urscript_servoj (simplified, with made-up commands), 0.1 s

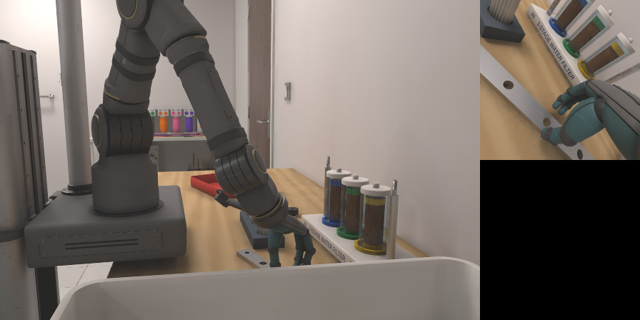R joints 67 27 16 128 65 31 -132, 348 -195 32, 0 0 -100, 94 35 0, 32, tips 13 17 105, 20 61 106, 6 61 105. Torso joints 582. Base. Camera 144 -812 328, 18 97 -16, 98 -19 0
servoj([1.1690, 0.4671, 0.2788, 2.2376, 1.1376, 0.5495, -2.3058])
rq_move(154)
set_thumb([0.013, 0.017, 0.105])
set_index([0.020, 0.061, 0.106])
set_middle([0.006, 0.061, 0.105])
set_torso([0.582])
set_base([0.000, 0.000, 0.0000])

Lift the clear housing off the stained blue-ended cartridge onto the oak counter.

servoj([1.1079, 0.2777, 0.2474, 2.2328, 0.9867, 0.6684, -2.0531])
rq_move(78)
set_thumb([0.013, 0.004, 0.105])
set_index([0.020, 0.075, 0.106])
set_middle([0.006, 0.075, 0.105])
